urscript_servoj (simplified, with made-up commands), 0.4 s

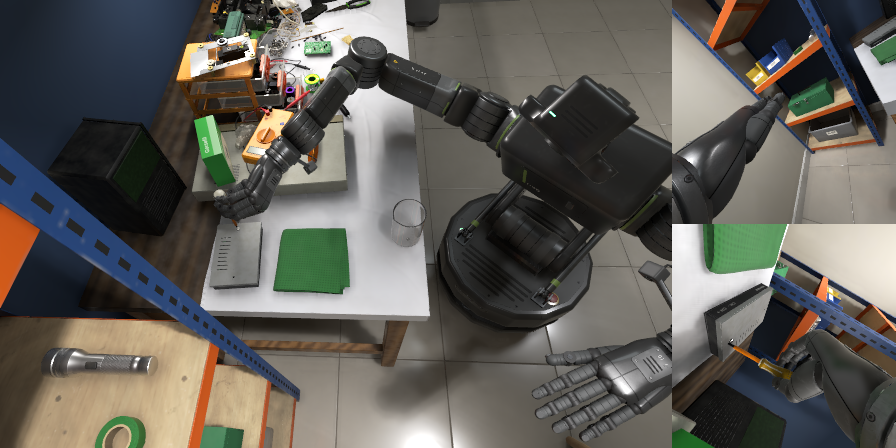R joints 152 68 -113 94 59 -31 -40, 756 -442 882, 78 -57 -26, 57 82 -10, 14, tips 16 31 124, 22 59 125, 5 60 124, -12 59 121, -27 58 110. L joints 138 74 -75 128 78 -64 42, 558 226 879, 39 -14 -91, -85 32 -42, 30, tips 56 -104 75, 27 -144 97, 5 -154 101, -18 -145 98, -39 -121 88. Torso joints 21. Camera 847 73 1530, -30 -42 -86, -74 67 -7
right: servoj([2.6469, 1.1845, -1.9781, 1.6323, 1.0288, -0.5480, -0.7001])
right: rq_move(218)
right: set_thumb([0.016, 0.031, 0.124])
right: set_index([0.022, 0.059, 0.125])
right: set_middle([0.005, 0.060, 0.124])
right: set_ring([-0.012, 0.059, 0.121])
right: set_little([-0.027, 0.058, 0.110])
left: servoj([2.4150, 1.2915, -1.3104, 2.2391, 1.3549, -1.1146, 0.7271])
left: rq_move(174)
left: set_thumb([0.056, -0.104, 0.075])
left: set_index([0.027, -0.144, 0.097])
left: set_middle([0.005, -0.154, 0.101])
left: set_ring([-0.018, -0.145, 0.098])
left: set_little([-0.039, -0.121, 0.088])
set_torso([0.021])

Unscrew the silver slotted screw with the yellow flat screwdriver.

right: servoj([2.6395, 1.1579, -1.9547, 1.6422, 0.9321, -0.6305, -0.5821])
right: rq_move(255)
right: set_thumb([0.021, 0.074, 0.101])
right: set_index([0.020, 0.033, 0.111])
right: set_middle([0.005, 0.050, 0.120])
right: set_ring([-0.012, 0.053, 0.119])
left: set_thumb([0.055, -0.103, 0.074])
left: set_middle([0.005, -0.155, 0.100])
left: set_little([-0.040, -0.123, 0.085])
